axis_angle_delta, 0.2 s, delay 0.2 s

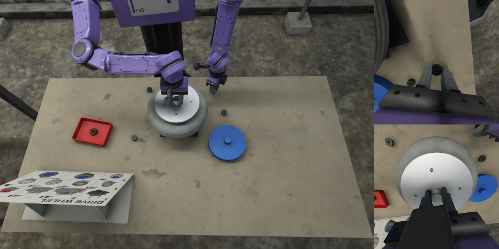R 497 49 179, 0 0 -100, 13 99 0, 27. L 382 226 50, 0 0 -100, -82 58 0, 26. Base. Camera 967 68 957, -42 1 -91, 10 99 -3

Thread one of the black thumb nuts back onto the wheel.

right position: 0.0 0.1 -1.3; rotation: 0.36 0.59 -0.72 0.1; gripper: 0.0
left position: 0.0 0.0 0.0; gripper: 0.0
base: 0.0 0.0 0.0
